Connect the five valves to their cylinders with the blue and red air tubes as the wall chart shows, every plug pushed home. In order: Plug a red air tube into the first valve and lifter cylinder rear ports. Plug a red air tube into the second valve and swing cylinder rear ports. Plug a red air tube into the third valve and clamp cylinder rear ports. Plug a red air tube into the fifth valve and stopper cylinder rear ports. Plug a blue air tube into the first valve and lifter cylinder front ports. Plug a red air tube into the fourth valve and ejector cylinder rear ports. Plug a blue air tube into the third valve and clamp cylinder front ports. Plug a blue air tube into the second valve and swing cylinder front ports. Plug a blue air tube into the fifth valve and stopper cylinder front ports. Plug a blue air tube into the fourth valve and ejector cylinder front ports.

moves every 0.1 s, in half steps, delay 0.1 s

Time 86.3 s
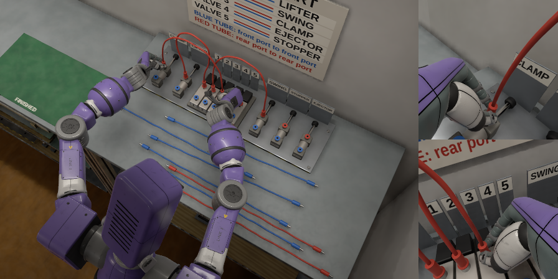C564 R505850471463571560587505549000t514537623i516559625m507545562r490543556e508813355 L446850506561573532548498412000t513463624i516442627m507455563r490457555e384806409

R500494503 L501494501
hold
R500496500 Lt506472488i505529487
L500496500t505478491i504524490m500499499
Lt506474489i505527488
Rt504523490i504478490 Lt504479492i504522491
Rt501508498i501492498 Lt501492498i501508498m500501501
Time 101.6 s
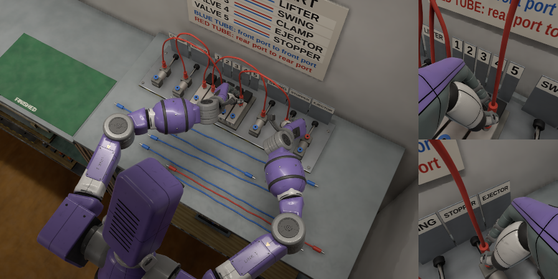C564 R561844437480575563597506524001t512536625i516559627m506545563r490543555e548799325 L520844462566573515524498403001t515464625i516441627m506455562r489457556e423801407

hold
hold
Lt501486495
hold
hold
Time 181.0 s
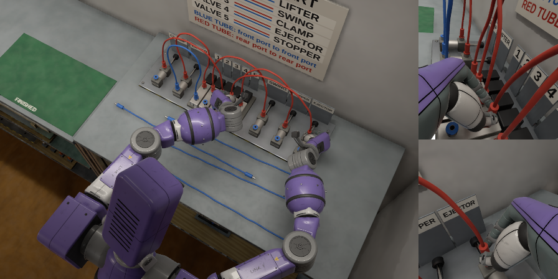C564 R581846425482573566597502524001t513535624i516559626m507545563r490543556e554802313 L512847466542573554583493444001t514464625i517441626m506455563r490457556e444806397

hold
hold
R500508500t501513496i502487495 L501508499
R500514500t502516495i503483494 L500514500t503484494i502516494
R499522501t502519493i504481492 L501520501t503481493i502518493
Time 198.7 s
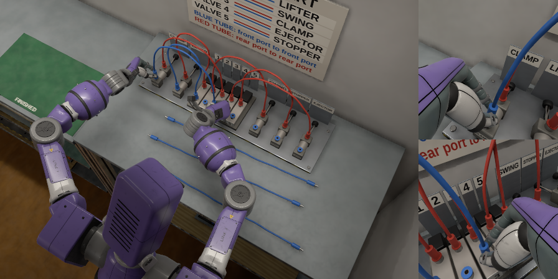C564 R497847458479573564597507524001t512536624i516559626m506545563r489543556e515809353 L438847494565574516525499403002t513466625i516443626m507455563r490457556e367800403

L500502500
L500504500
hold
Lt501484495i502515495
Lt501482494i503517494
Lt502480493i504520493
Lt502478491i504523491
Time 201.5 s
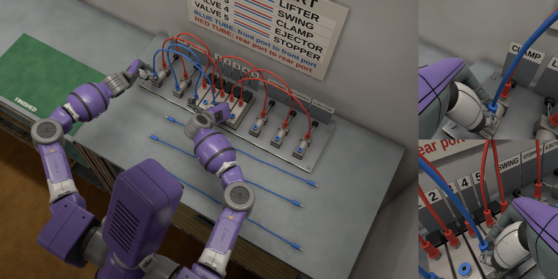C564 R497850458478573565597507524000t512537624i517558626m506545563r489543556e515811353 L438850493566574516524499403000t513464624i516443626m507455563r490457556e367802404

Rt506531486i505469485
R500496500t506523491i504477490m500501499r500501499
Rr500501500
Rt505519493i504480492 Lt505473489i505527488
Rt502507498i502493498m500499501r500499500 Lt502490497i502510497
Rt501500500i501500500r500499500 Lt500501500i500499500
Rt500499500i499501500 Lt500501500i500499500
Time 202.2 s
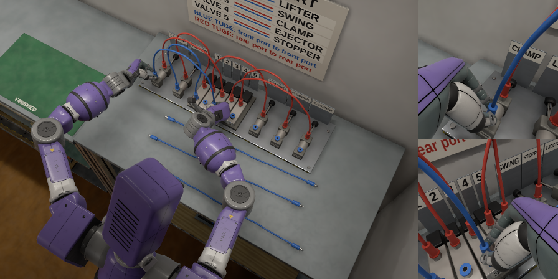C564 R496850458478573565597508524001t511537624i517559626m506546562r489543555e514810353 L438850494565574515524499403001t512465624i516443627m507455563r490457556e367801403

Rt500498500i499501500 Lt500501500i499498500
Rt501498500i500502500 Lt500501500i499498500
Rt501495499i499505499m500500502r500499502 Lt501504499i499494499m500500502r500501502
Rt502494500m500498504r500499505 Lt502507500i499493499r500501505
Rt502496500i499503499m500499507r501497506 Lt503506500i500495499m500501507r500503507
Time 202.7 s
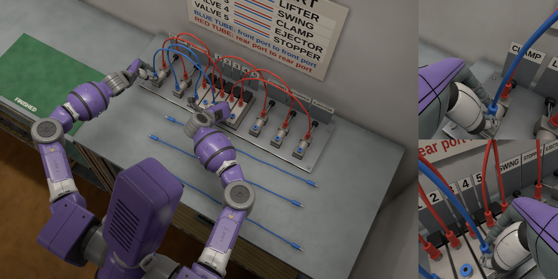C564 R496849458478573565597507524005t512533624i516563626m506545563r489542556e515810353 L438850494565574516525499403006t512469624i515440627m507455563r490457556e367801403

Rt503498501m500500504r501498506 Lt502501500m500501504r500502507
R500500497i500499500m500500503r500499506 L500498500m499501507r500501505
R505492485m500500502r500500504 L492494497i500501500m499500505r500500503
R512482469 L483490494m500500505
R518468449m500500502r500500501 L470484492m500500502r500500501
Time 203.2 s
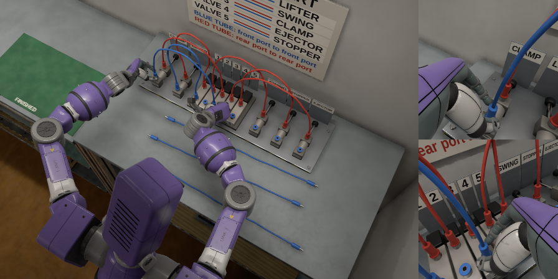C564 R497849457478573565597507524010t515529625i515565626m507543569r490540565e516810353 L438849494565574516524499403011t515472624i515434626m506457571r490460565e367801403

R522458434499500499500m500500502e566474464 L465478489500502503500m500500502
R541458427487492490500m500500502e567462460 L459472489501508516500
R559466426475484480500m500500502e566456453 L459466487504512530500
R575480433467478471500m500500502e556456454 L478466480505516543500
R582494441461476468500e545460460 L499474470506520550500e501466501
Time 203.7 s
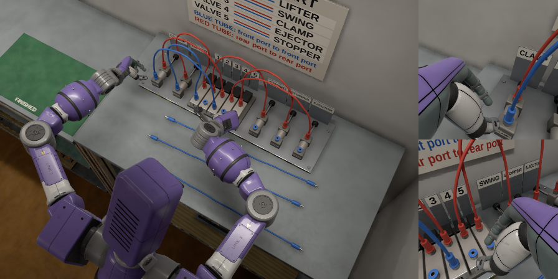C564 R506840441481579558596503529010t515529625i515565626m507543572r490540566e532803343 L428843491558580514520503402011t515472624i515435626m506457574r490460566e360799400

R587504444458474465500m500501501e539466460 L523488464505522551500
R586504448460474467500e532468464 L540496464505520551500
R586506448460476467500 L550504463505520551500
R586506448458476465500 L553506466506522552500
R584508446460474464500 L553510466506522552500
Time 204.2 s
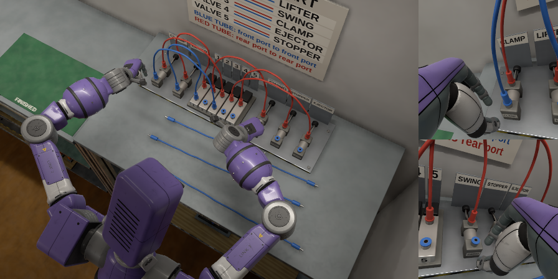C564 R528841425498597524586489551010t515529625i515565626m507544574r490540566e542794333 L433841482520597512499512401011t515472624i515435626m506457574r490460566e366791402

R583510448461474465500e520478469 L553510466506520550500
R586510445460474464500 L554512464506520552500
R586510445458476465500 L554516464506520552500
R583514445460476467500 L552522464505520551500
R586512445458474465500e516490471 L550526465506522552500
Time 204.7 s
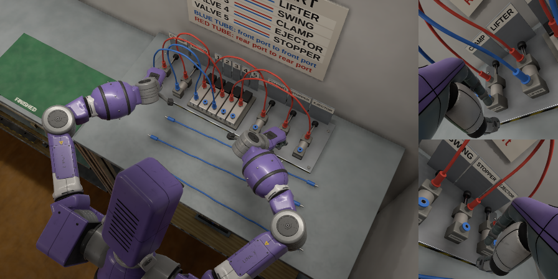C564 R553843408530595488566489575010t515529625i515565626m507544574r490540566e548790323 L446844472473594519472511405011t515472624i515435626m506457574r490460566e386786408

R586518445460474464500e516490471 L546532470506522552500e585494507
R579526449462476467500e515498472 L539538474505520548500e582500504
R566540456471482475500e515512478 L529542481504514535500
R547550468483490486500e513520482 L516542488502508520500
R524550482e507520493 L506534494501504510500
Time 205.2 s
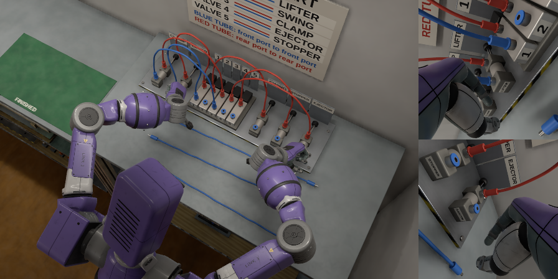C564 R574850394558576469548499588010t515529625i515565626m507544574r490540566e552791316 L454853466442576530454501411011t515472624i515435626m506457574r490460566e404787409

R507540493 L501524499
R500524500500500500500 L499512501
hold
hold
hold
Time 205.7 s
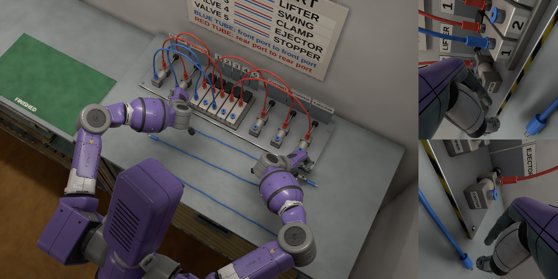C564 R576857392559574469547500588010t515529625i515565626m507544574r490540566e552793317 L454857466441574531453500412011t515472624i515435626m506457574r490460566e405789409

hold
B499500500
B491496500
B479489500
L500496494 B470483500
B470483500
B480489500
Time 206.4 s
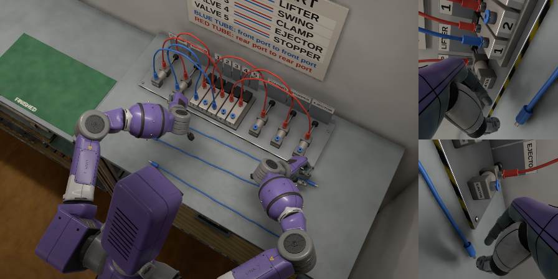C564 R576857385559574469547500588010t515529625i515565626m507544574r490540566e552793309 L454857458441574531453500412011t515472624i515435626m506457574r490460566e405789401

hold
hold
hold
hold
hold
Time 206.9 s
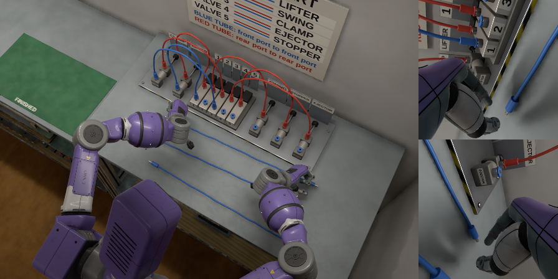C564 R575857379559574469547500588010t515529625i515565626m507544574r490540566e551793303 L454857453441574531453500412011t515472624i515435626m506457574r490460566e405789396

hold
hold
hold
hold
R506502509 L501502501
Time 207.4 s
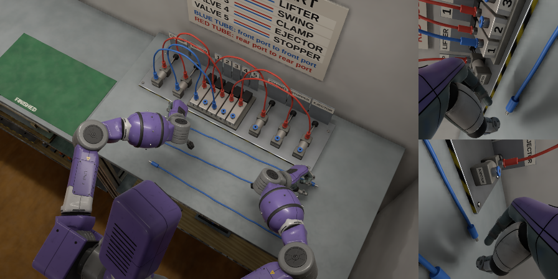C564 R576857379559574469547500588010t515529625i515565626m507544574r490540566e551793303 L454857452441574531453500412011t515472624i515435626m506457574r490460566e405789396

R512504521 L503504503
R519506531500498500500 L507506504
R521508536 L508506503
R518506530 L507506502
R512504521500498500500 L503504503
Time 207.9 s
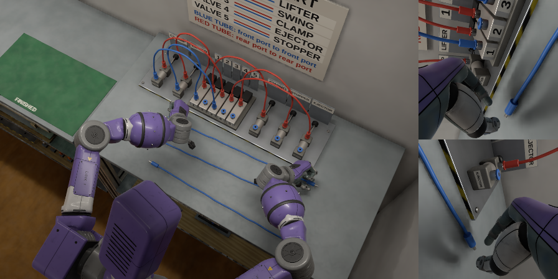C564 R579858384559574469546500589010t515529625i515565626m507544574r490540566e549795307 L455858453441574531453500412011t515472624i515435626m506457574r490460566e406790396

R508500511
L501500501
R499500501
hold
R500504500501500499500 L500504500
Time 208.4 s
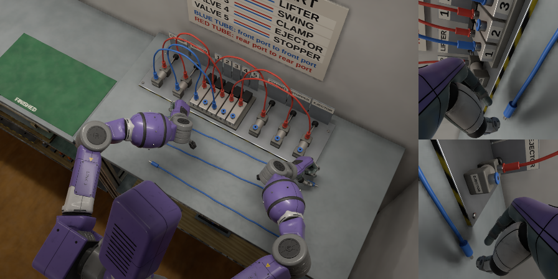C564 R581858387559575469545500589010t515529625i515565626m507544574r490540566e548796309 L456858453441574531453500412011t515472624i515435626m506457574r490460566e407790396

R499522499504502493500 L500522497507500502500
R499542499506502489500 L500540497513500502500e504540504
R497550500504502487500 L500548497513500502500
R500540500503502492500e491520517 L499542501510500502500
R500524500501502496500 L500524500
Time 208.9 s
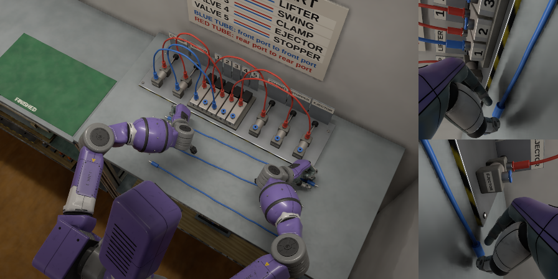C564 R581865387564571471546495588010t515529625i515565626m507544574r490540566e548801311 L456865453440572536453505412011t515472624i515435626m506457574r490460566e408796396

hold
Rt505499500 Lt504500501
hold
Rt505503500i500496500 Lt504499501i500504500
Rt504505500i501494500 Lt504496501i501506500
Lt504495500
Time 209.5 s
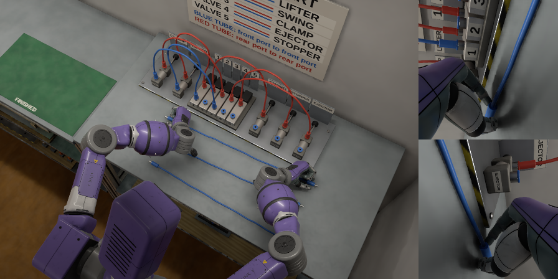C564 R580867388565570471547493588010t511529624i515564626m507544574r490540566e547801312 L456867453440570538453507412009t511470624i515436626m506457574r490460566e409798396

Rt504505500i501492499 Lt504494500i501507500
Rt503504500i501491499 Lt503493499i501508499
Rt503504500 Lt503494500i501509499
Rt503505500i501491499 Lt503499500
Rt503503499i501491497 Lt503491497i502514495m500500499r500500499
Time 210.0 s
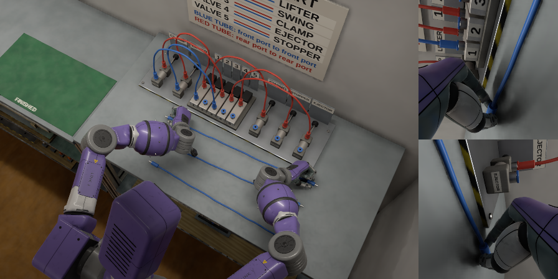C564 R581867388565570471547492588003t512534624i515560627m507544574r490540566e547801312 L456867453440570538453508412002t512465625i515440627m506456574r490460566e409798396

Rt504512496i503483494m500500498r500501498 Lt504482493i504522491m500500497r500500497
Rt505521492i505475489m500500497r500500497 Lt505475490i505527487
R500508497t505524490i505473488 L499506499i505526488m500500497r500500497
R499498496500500506500m500500497r500500497 L500498497497500497500i505527488m500500497r500500497
R497486497503502509500t504523491m500500497r500500497 L501486496493498493500i505526488m500500497
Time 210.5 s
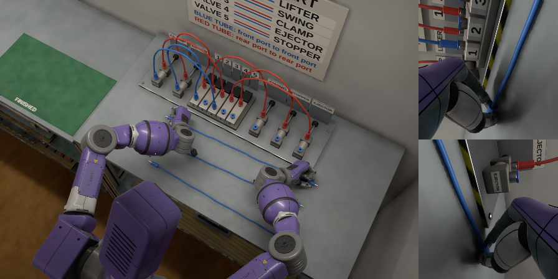C564 R581867388565570471547492588000t513536624i516558626m507544571r490540563e547801312 L456867453440570538453508412000t513464624i516442626m506456571r490459562e409798396

R497474500507506513500t504522491i505473488m500500497 L503474497492494486500m500500497r500500497
R497466500510512519500t503516495i503480492m500500497r500501497 L501464499492488483500t504483494i503519493m500500497r500499497
R497464497512518521500t503510497i502487495m500500497 L497462497490480479500t503489497i502512496m500500497
R497462494514522523500m500500497r500501497 L497462494489476474500m500500497r500499497
R497458491517522523500m500500497 L493460493489478472500m500500497r500499498
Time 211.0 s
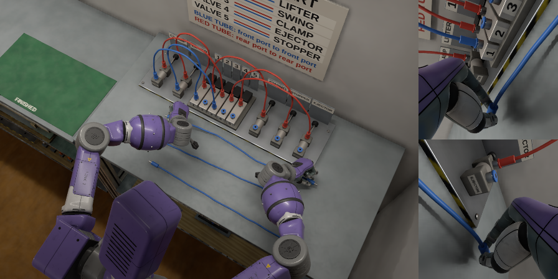C564 R579860387551581472556493582001t513534624i516557626m507544566r490541559e549798309 L456860452448581527464507407001t513465624i516442626m506456567r490459558e405795396

R495456489519518526500t503512496i501488496m500500497r500501498 L492458489489482472500t503488496m500500497
R492456483522510529500e522476457 L490456487489490466500e448478498
R490458481522502529500 L492458486491496464500
R489458483524500530500t503513496i503486495m500501499r500501499 L492458486489500463500t502486496i502514495m500499499r500499499
R486462488524500530500t502512497i502487496 L493462487489500463500t502487496i502513496
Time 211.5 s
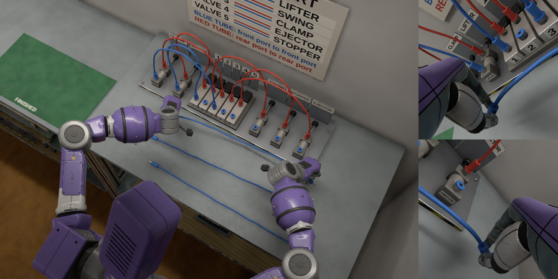C564 R576849384528595484566493575001t514534624i516558626m507544563r490542556e553793300 L455849448471595514476507403001t514466624i516442626m506456563r490458556e393790396

R486464494525500532500t502513496i502486495 L496464496489500463500t502486496i502514495
R486468497524500530500t502512497i502487496 L499468499489500463500t502487496i502513496
R483472500524500530500 L501472501489500463500
R479474504525500532500 L503474503488500462500
R470478509524500530500i501487495 L506478500489500463500t502488496e461506488
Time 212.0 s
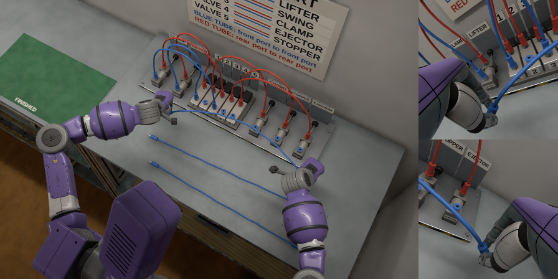C564 R571841384501600506568495573002t514534624i517558626m507545563r490543556e557793288 L456841447504600504478505403002t513465624i516442626m506455563r490457555e378791393

R462478515525500529500 L508480500489500463500e463508488
R447480523525500529500e502504487 L514482497489502463500e470512490
R434486530524502530500e500504497 L517484495489504463500e473512490
R424486540522502529500e498506510 L523486492491504464500e476512493
R419492542522502526500e497512520 L526492489491504467500t502486496i502514495
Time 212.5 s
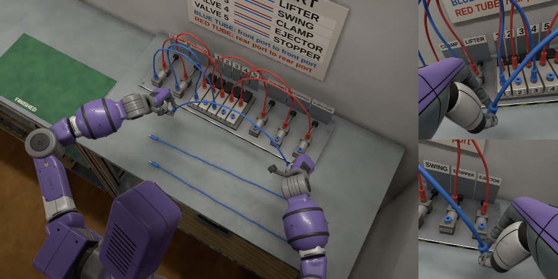C564 R557836390476593527569497572002t514534625i516557626m507545563r490543556e558795284 L460836446536593494478503403002t513466624i516442626m506455563r490457555e370793391

R416494545519502523500e495514524 L526494489492504472500t502487496i502513495
R413496545518502522500e494514528 L526494486492504474500
R413496548518502522500e491516537 L526498486492502474500
R414498547518500519500t501513496i502488496e488516542 L526498486492502474500
R419500545517500517500e487518541 L524500488491504476500
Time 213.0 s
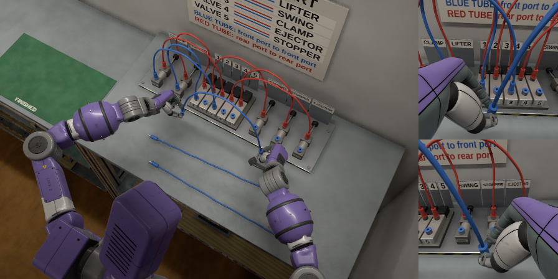C564 R534834403458580543571499570002t514534625i516557626m507545563r490543556e557798291 L468834442558580486475501403002t513466624i516442626m506455563r490457555e367797390

R426498541515502519500e487520538 L521498488493504479500
R440500533511502514500e488516531 L519500490496502484500
R460502522506502506500t502514495i502486495 L513500493497502491500
R479496512504500501500t502512496i502488496 L507498496499502496500
L501500499
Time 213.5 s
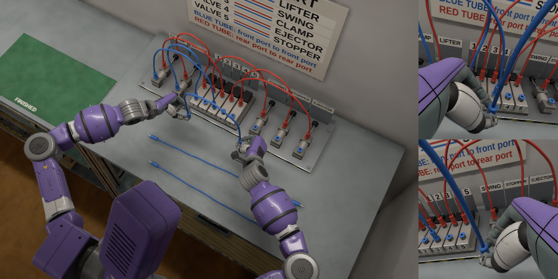C564 R518833412451571551572500570002t513534624i516558626m507545563r490543556e553802300 L473833439568571481473500404002t513466624i516442626m506455563r490457555e367799390

L500500500
hold
hold
hold
hold
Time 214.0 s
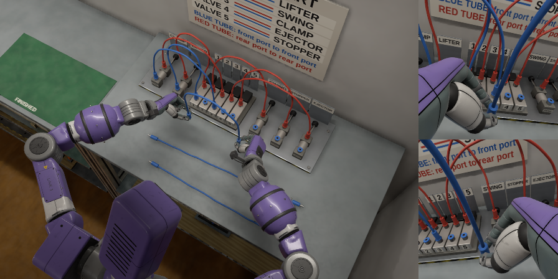C564 R518833412451571551572500570002t513534624i516558626m507545563r490543556e553802301 L473833439568571481473500404002t513466624i516442626m506455563r490457555e367800390

hold
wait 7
R500500500500502500500
R503502503500504500500 L503502503500494500500
R506502509499506501500 L504504507500486500500
R510504516499508501500 L505506511499478501500
